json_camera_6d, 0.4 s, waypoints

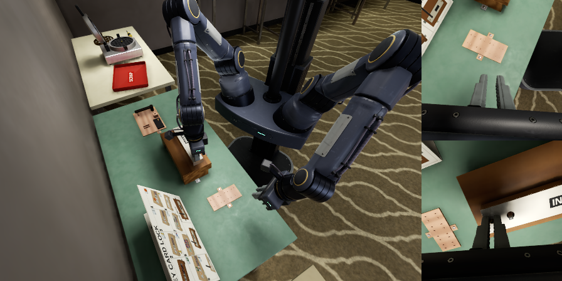R -56 63 833, 2 65 76, -27 -73 63, 6. L 154 171 681, -37 31 87, 65 -58 49, 13. Base. Camera 783, -1 -65 -76
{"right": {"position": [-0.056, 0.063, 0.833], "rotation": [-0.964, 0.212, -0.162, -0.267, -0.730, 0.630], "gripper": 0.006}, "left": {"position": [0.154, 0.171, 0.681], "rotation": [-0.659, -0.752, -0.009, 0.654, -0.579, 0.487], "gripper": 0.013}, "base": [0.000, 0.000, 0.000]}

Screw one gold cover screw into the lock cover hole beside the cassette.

{"right": {"position": [-0.055, 0.063, 0.833], "rotation": [-0.755, -0.492, 0.434, 0.656, -0.579, 0.485], "gripper": 0.000}, "left": {"position": [0.154, 0.171, 0.681], "rotation": [-0.659, -0.752, -0.010, 0.654, -0.579, 0.487], "gripper": 0.013}, "base": [0.000, 0.000, 0.000]}
